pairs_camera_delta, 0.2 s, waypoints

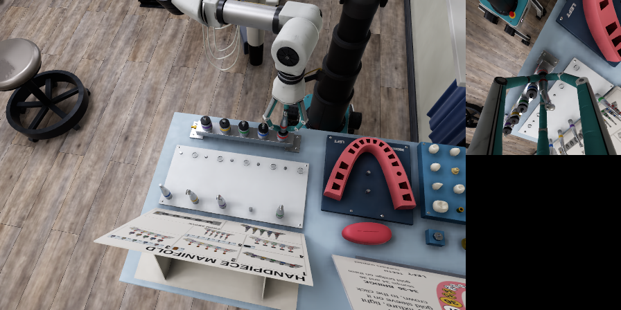R 145 -82 906, 7 49 87, -16 87 -47, 17, tips 0 -15 199, 13 5 199, -14 7 200. Base. Camera 868, -8 -45 -89

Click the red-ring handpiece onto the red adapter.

position x=-1 y=+0 z=+0 rotation rx=+0.4 ry=+0.2 rz=+0.4 grip=+4 thumb thumb_x=+0 thumb_y=-2 thumb_z=+0 index index_x=+2 index_y=+2 index_z=+0 middle middle_x=-1 middle_y=+1 middle_z=-1 | base forward=+0 left=+0 turn_left=+0.0
